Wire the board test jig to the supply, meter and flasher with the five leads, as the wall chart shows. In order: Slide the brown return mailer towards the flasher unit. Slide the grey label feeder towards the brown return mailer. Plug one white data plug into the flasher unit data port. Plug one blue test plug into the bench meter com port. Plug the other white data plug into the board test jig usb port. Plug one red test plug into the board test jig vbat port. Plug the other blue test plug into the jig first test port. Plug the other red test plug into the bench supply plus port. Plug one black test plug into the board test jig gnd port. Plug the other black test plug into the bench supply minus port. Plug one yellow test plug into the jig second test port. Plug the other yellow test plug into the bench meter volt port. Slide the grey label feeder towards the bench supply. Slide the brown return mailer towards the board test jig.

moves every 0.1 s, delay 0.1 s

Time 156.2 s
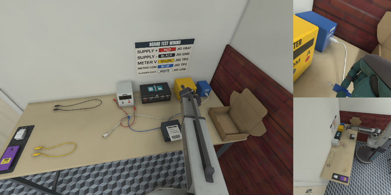C546 R580699426496596527599500516000t518537604i519557604m507532570r492529564l483531556e553646380 E500546

R496508517
R497504515500499501500i502490494
R498502513
R500500508
hold
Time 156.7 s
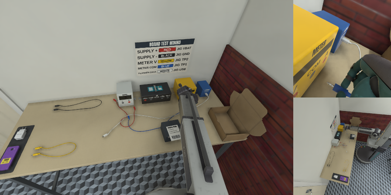C546 R578703435495596527598500517000t518537604i519557604m507532570r492529564l483531556e552649388 E500546

hold
R500500500
hold
R499500504
R499500508500500499500
R499500510
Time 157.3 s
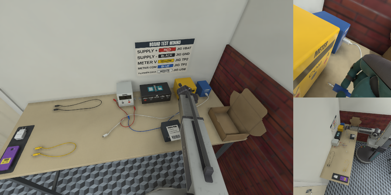C546 R578703435495596527598500517000t518537604i519557604m507532570r492529564l483531556e552649389 E500546

R498500509
R498500509
R499500508
R499500507
R499500506
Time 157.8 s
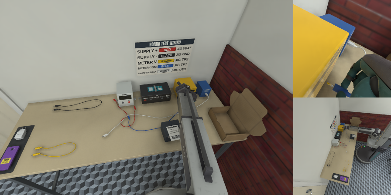C546 R577703440496596527598500517000t518537604i519557604m507532570r492529564l483531556e551650394 E500546

R500500505
R500500504
hold
hold
hold
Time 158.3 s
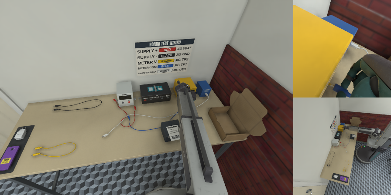C546 R577703442496596527598500517000t518537604i519557604m507532570r492529564l483531556e551650396 E500546

R500500503
R499500505
R498500506t501513492i502488492
R498501506t502515490i503486490
R499501507t502517489i503484489
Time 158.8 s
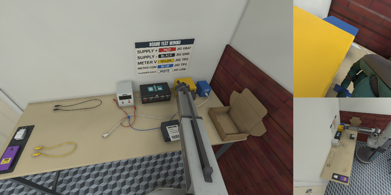C546 R577702443496596527598500517000t518537604i520557604m507532570r492529564l483531556e550650397 E500546

R498500507t503519487i503483487
R498500508t504520485i504482486
R498501508t505521484i505481485
R498501507i504481486
R498501507500500500500
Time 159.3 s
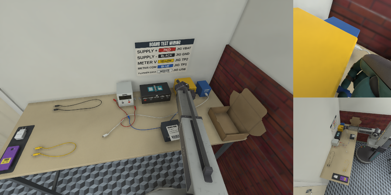C546 R576702445496596527599500517000t516537604i519556603m507532570r492529564l483531556e550650400 E500546

hold
hold
hold
R499501502
R500500500t504517489i503485490
R500500500t501506496i501495497r500500499
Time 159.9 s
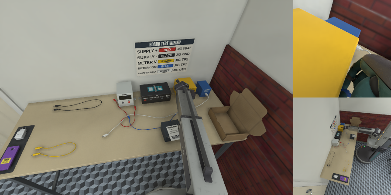C546 R576702446496596528599500517000t517538604i520556603m507532570r492529564l483531556e550650400 E500546

Rt499500500i500501500r500500499
Rt499499500r499500500
Rr499500500
Rt500498500i500500499r500500499
Rt500496500i499502500r501500500
Rt500495500i499503501
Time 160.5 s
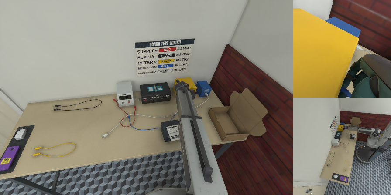C546 R576702445496596527599500517000t516536605i519559603m507532570r492529564l483530556e550650399 E500546

Rt500497499
Rt500500499
R501500500i500501500m500500503r499500503l500500505
R502500498500501500500t501501500m500502511r499501506
R502500496500502500500m500501508l500501509
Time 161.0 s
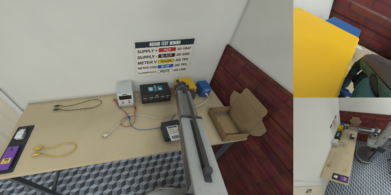C546 R576702445496596527599500517000t516532604i518562604m507532570r493529565l483530558e550650399 E500546

R502500495500502500500m500500508r499502508l500501506
R502500496500502500500m500501506r499501507
Rl500501502
Rr500501503l500501505
R500501500t500502500i500499500m499503504
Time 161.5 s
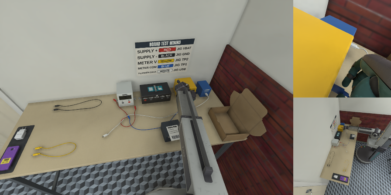C546 R577702443497596528599500514001t517533604i518563604m507534583r491530576l482531566e550650398 E500546

Rt500505500i500496500
hold
Rt500500499i501496499
Rt500498499i500499499
Rt501507495i502492495m500499498r500499498l500500499
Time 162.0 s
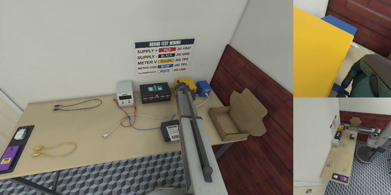C548 R579708439497596527599499514000t517535604i519559604m506537587r491531578l482532570e552655394 E500546

Rt502516491i503486490m500498496r500499496l501499497
Rt503521487i504482486m500498496l501499496
Ri504483487m500498496r500499496l502499496
Rt503522485i504483488m501498496r500499496l501500496
Rm501499496r500499496l501500496
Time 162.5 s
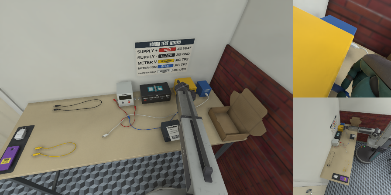C548 R579708439497596527599500514000t517536604i520556602m506534582r492530575l483531566e552655394 E500546

Rm500499496r500499496l501499496
Ri504482486m500499496r500499496l501500496
Rt503521483m500499496r500499496
Rm500499496r500499496l500500498
R501500501m500499496r500499496l500500498
R500500502
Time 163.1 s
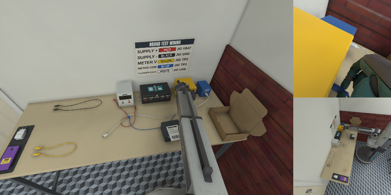C548 R579708439497596527599499514000t517537605i520556603m507532575r492529569l484531559e552655394 E500546

R500500504i504482486m500500497r500500497
R499501506
R499501507
R498501508
R498501509
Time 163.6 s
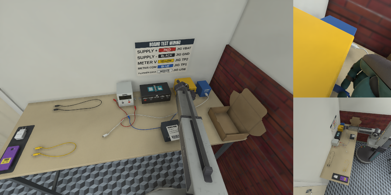C547 R579708440497596527599499514000t516538604i519557603m507532571r492528566l484531557e552655395 E500546

hold
hold
hold
R500501503
R502501500
R502501499
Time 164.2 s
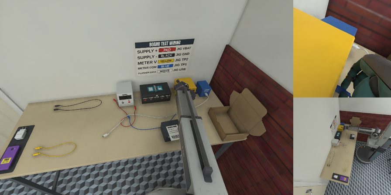C546 R583703448496596528599500515000t514538604i519557604m507532571r492528566l484531557e557651402 E500546

R501501499
R501501499
hold
hold
hold
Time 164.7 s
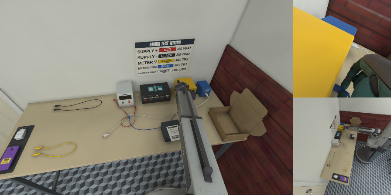C548 R579708439497596527599499514000t516538605i519556603m507532571r492528566l484531557e552655394 E500546

hold
R501501501t503516488i503485489m500500499
Rt501506497i501495497r500500499
Rt500499500i500501500m500500501r500500499
Rm500500501r499500500
R501501501t500499499r499500500
Rt500499499i499501500r500500499
Rt500497500i499503501r501500500
Rt501495501i499506501m500501503r500500503l500500502
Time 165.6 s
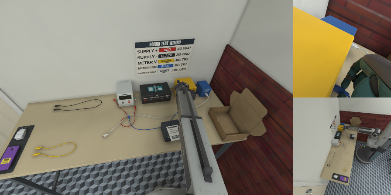C548 R579708439497596527599499514000t516535605i519558603m507532571r492528566l484531557e552655394 E500546

Rt502495501i499506502m500499507r500501505l499500508
Rt502498499i500503500m500502510r499501505l499500507
R500499500t501501499i500499500m500502506l499502509
R500493499t500502499i500499500m500501504r500501503l500502507
R501487497t500499500i500502501m499501503r500501503
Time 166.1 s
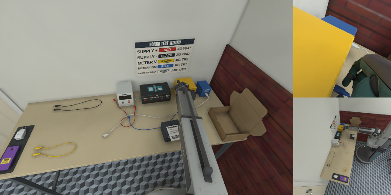C546 R577703444497596527599500514003t518531605i518564605m507533579r492529572l482530563e550650398 E500546

R502484494501500500500r500501503l500501504
R502484490t500498500m500501503r500501502
R503484482503500501500i499501500m500501503r500501502
R505485475504500501500m500501503
R504488477504500501500m500501502
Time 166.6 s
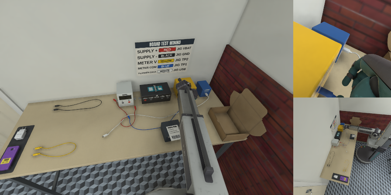C546 R578694439496595530599500514005t518530604i518566605m507535584r492531578l482532570e551643392 E500546

R503491484m500501502
R502496492501500500500m500501501
hold
hold
R501500501
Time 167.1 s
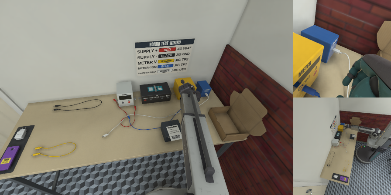C546 R579690431496594534599500514006t518530604i518566605m506536587r492531578l482532570e552640382 E500546

hold
hold
R494501498500498502500
R487502494499495504500
R478502490499491505500
R470502487498488507500
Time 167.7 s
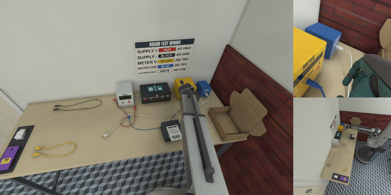C546 R575691429490594533598503519006t518530604i518566605m506536587r492531578l482532570e551639381 E500546

R461504483497485509500
R453504480497482510500
R449504478496480509500
R447504478496479508500
R446504478497479506500
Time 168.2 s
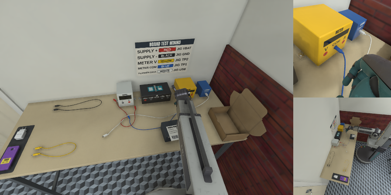C546 R553692420470593523588517544006t518530604i518566606m506536587r492531578l482532570e544638368 E500546

R446503477497479505500
R446503477497479504500
R445502478498479502500
R445502478499479501500
R445502478499479501500
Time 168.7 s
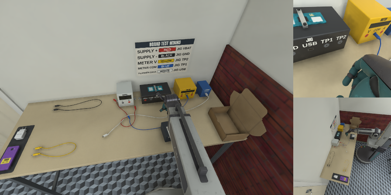C548 R522699401459591503561525575006t518530604i518566606m506536587r492531578l482532570e533643353 E500546

R445502478499479502500
R445502478500479502500
R445502477500479501500
R445502477499479501500
R445502478500479501500
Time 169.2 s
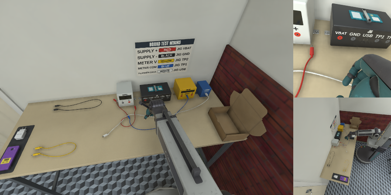C547 R492700388461591487528525593006t518530604i518566606m506536587r492531578l482532570e516644344 E500546

R445503478501479501500
R444504477502479501500
R444505477504479501500
R445506477506479502500
R446507476507479502500
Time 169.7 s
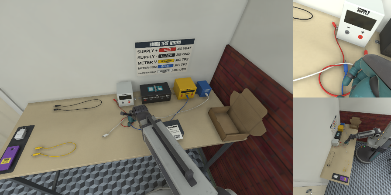C547 R465702376468592478495522598006t518530604i518566606m506536587r492531578l482532570e497646338 E500546

R447508477508480503500
R450509478509481504500
R458508482508484504500
R467507485506487504500
R477505490504491504500
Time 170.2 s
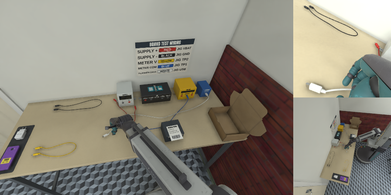C547 R437707363472594482458505591006t518530604i518566606m506536587r492531578l482532570e481652330 E500546

R485503494503495503500
R493501498
R498500500500499501500
hold
R501500501
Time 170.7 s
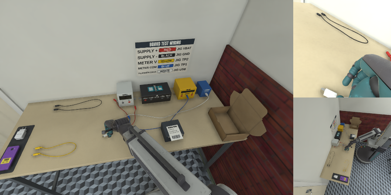C547 R431708360470594483452500588006t518530604i518566606m506536587r492531578l482532570e478655328 E500546

hold
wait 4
R495505501500499500500t500497500i500503500
R489511501t500496500
R490515502500499500500
R494515502500499500500
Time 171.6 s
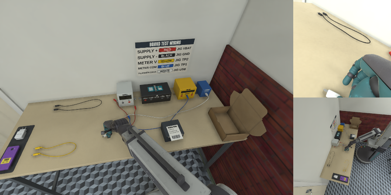C547 R428711360470594483451500587010t518527604i518568606m506536587r492531578l482532570e475657328 E500546

R496511502
R497507504
R498504506
R498501507
R498499506
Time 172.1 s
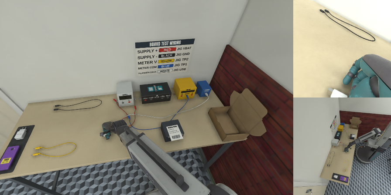C547 R426716362471594483450500587012t518526604i518569606m506536587r492531578l482532570e473661330 E500546

R499498504
R502496499
R504495495
R504496496
hold
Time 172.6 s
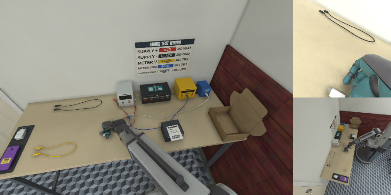C547 R426715362471594483450500587012t518526604i518569606m506536587r492531578l482532570e473660330 E500546

hold
hold
R500502499500503500500t500502500i500499500
R499504498500505500500t500503499i500497499m500500499r500500499l501500500
R499506498500504500500t500501500i500498500m500501500l500500501
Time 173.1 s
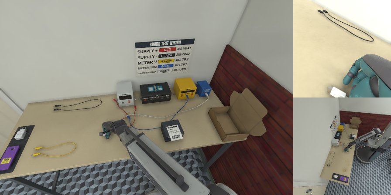C547 R426715361470594484453500588011t518527604i518568606m506536587r492531578l482532570e473660329 E500546

R500508499500502500500t500501499i500499499m499500500
R501506500t500503499i501496498m500499499r500499498l501500499
Rt500501500i500499500m500500501r499500500l501500500
Rt500501500i500498500m500500499r500500499l501500500
Rt500504499i500496499m500499496r500499496l501499497
Rt500505499i500495499m500498496l502499496
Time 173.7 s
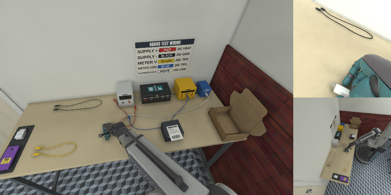C547 R425718361470594485455500589006t518529603i518565604m506536586r491531578l482532570e472663328 E500546

Ri501495499m500498496r500499496
Rt501504499i501496499m500498496r500499496l502500496
Rm500499496r500499496l501499496
Rt500504499i500496499m500499496r500499496l501499496
Rt500502501i500498500m500499496r500499496l501499496
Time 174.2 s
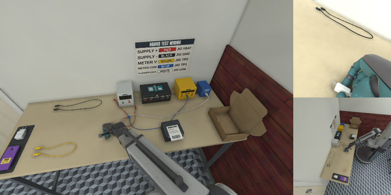C547 R425718361470594485455500589000t518536602i519558603m506533579r492529572l483531563e472663328 E500546

Rm500499496r500499496l501501498
Rm500500498r500500497l500501500
Rm500501501r499501499l500501502
R500499501t500503499i501497499
R501493501i501496498m500501500r500501498l501500501
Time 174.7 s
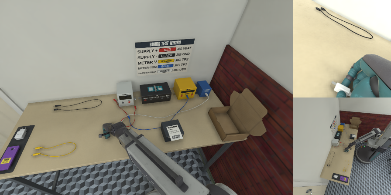C547 R425718361470594485455500589000t518537603i519558603m507532575r492529568l483531560e472663328 E500546

R502486501500501500500m500500497r500500496l501500499
R502483503499502500500t500504498i500495497m500499496l501500498
R502483505499503500500m500499496r500500496
R504487512498508499500r500500496l500500499
R506490519496514499500
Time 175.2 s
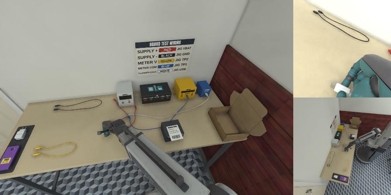C547 R426711362470594485457501590000t518538603i519557603m507532572r492529566l483531558e472657328 E500546

R507490526494519498500
R508488531493523498500t501505497i501495497m500500499l501500500
R508487534493525499500t501507497i501494497
R509487535492526499500t501508496i502493496
R510487536492526499500i502492495
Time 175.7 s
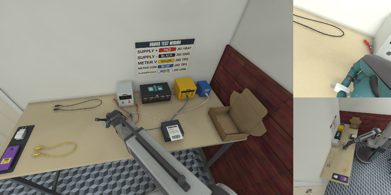C547 R429705376466593486492512599000t518538603i519557603m507532571r492529564l483531557e468650337 E500546

R511487535492526500500t501509495i502491495
R518490532492526502500t501510494i501490494
R526492528493526502500
R536496523494524502500t501511494
R541499518494521503500
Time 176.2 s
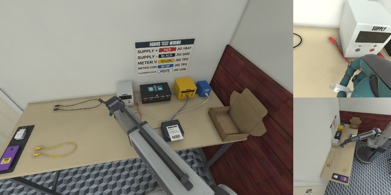C547 R437699393458590490539528588000t518538603i521556603m507532570r492529564l483531557e466643352 E500546

R544500515494520504500t501509495i500492495
R544500515495521504500t502510494i500491494
R544500515495521504500i500490494
R544500515495520504500
R544500515496520505500
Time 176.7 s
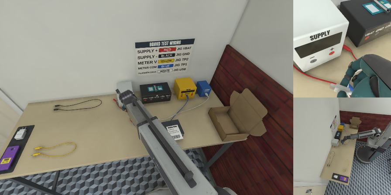C548 R458699401449586498565539565000t517538603i521556603m507532570r492529564l483531557e481641361 E500546

R543501514496520505500t501510495i500491495
R541503511497517505500t501509495i500492495m500500499
R539505509497514505500t501507496i501493496
R537507507497512506500t501506497i501494496l501500500
R536508506497510506500t501505498i501495497
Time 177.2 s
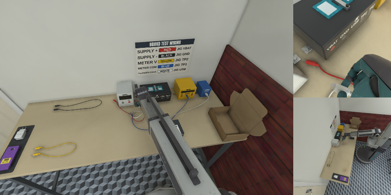C548 R482700409442580512578552534000t517538604i519557604m507532570r492529564l483531557e499642367 E500546

R536509505498509506500
R536510505498509506500
R536510505498508506500m500500501
R534509505499508506500
R527507503499507505500
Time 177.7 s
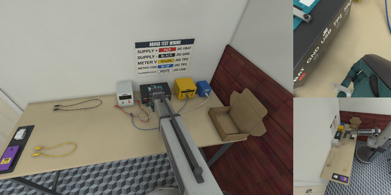C548 R501704412435573519576563518000t517538604i519557604m507532570r492529564l483530557e518646370 E500546

R519506502499505503500
R510503501
R504501501
hold
hold
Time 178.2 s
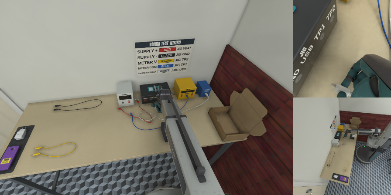C548 R510707413433570524574567512000t517537604i519557604m507532570r492529564l483530557e526649370 E500546

R503504501500500501500
R505509502
R506512503500500502500
R506512502
R507511502499500502500
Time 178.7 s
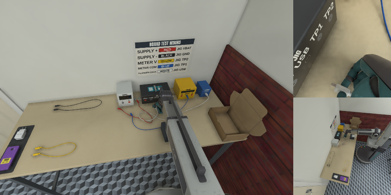C548 R511710414432569524572568512000t517537604i519557604m507532570r492529564l483530557e528652371 E500546

R506509502t501504498i501496498l500500501
R504504501500500501500t500501499i500499499r500500499l500500501
R502499501500500500500t500499500i500501500r501500500l501500500
R504497501500500497500r500500499l501500500
R508495502501500494500r499500500
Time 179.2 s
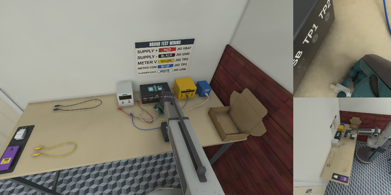C547 R514713414430568523571569511000t517537604i519558604m507532570r493529564l483530557e531654372 E500546

R510494502502500491500r499500500
R508495501502499489500t500497500i500502500
R504495498502498484500t500493501i499506501m500500503r500500503l500500502
R500495496504498478500t500489500i498511501m500500507r499501505l500501508
R497495495505497474500t500492501i498508501m500502510r499501505l500500507
